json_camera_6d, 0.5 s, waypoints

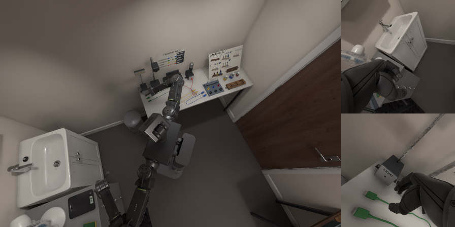R -212 -221 1555, -1 41 91, -32 -87 38, 31, tips 13 17 105, 20 61 105, 5 61 105, -8 33 55, -18 33 50. L -478 509 1047, 19 38 90, 98 -8 -17, 26, tips 13 -20 104, 20 -59 105, 5 -59 105, -9 -34 56, -18 -33 50. Base. Camera 2239, 1 -39 -92
{"right": {"position": [-0.212, -0.221, 1.555], "rotation": [-0.946, 0.292, -0.138, -0.323, -0.865, 0.383], "gripper": 0.031, "thumb": [0.013, 0.017, 0.105], "index": [0.020, 0.061, 0.105], "middle": [0.005, 0.061, 0.105], "ring": [-0.008, 0.033, 0.055], "little": [-0.018, 0.033, 0.050]}, "left": {"position": [-0.478, 0.509, 1.047], "rotation": [-0.004, -0.920, 0.393, 0.982, -0.077, -0.171], "gripper": 0.026, "thumb": [0.013, -0.020, 0.104], "index": [0.020, -0.059, 0.105], "middle": [0.005, -0.059, 0.105], "ring": [-0.009, -0.034, 0.056], "little": [-0.018, -0.033, 0.050]}, "base": [0.000, 0.000, 0.000]}

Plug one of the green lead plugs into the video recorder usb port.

{"right": {"position": [-0.230, -0.215, 1.555], "rotation": [-0.893, 0.409, -0.187, -0.450, -0.822, 0.349], "gripper": 0.032, "thumb": [0.013, 0.017, 0.105], "index": [0.020, 0.061, 0.105], "middle": [0.005, 0.061, 0.105], "ring": [-0.008, 0.033, 0.054], "little": [-0.018, 0.033, 0.050]}, "left": {"position": [-0.477, 0.509, 1.047], "rotation": [-0.004, -0.920, 0.393, 0.982, -0.077, -0.171], "gripper": 0.026, "thumb": [0.013, -0.020, 0.104], "index": [0.020, -0.059, 0.105], "middle": [0.005, -0.059, 0.105], "ring": [-0.009, -0.034, 0.056], "little": [-0.018, -0.032, 0.050]}, "base": [0.000, 0.000, 0.000]}
